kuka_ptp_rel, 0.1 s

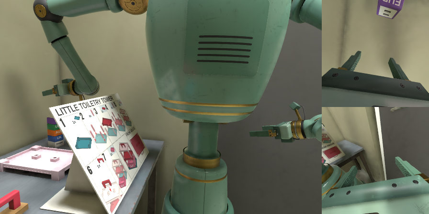R joints -53 21 8 99 -61 58 -151, 146 -257 141, 71 65 -28, 68 -73 3, 110. L joints 55 83 -124 110 29 -119 -163, 226 638 255, 36 91 -21, -93 36 -1, 80. Torso joints 506. Base. Camera -631 124 346, 99 3 -16, 4 -100 4

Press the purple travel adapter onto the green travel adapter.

L: PTP_REL {A1 0.26, A2 0.68, A3 0.25, A4 0.63, A5 -0.28, A6 0.13, A7 -0.68}
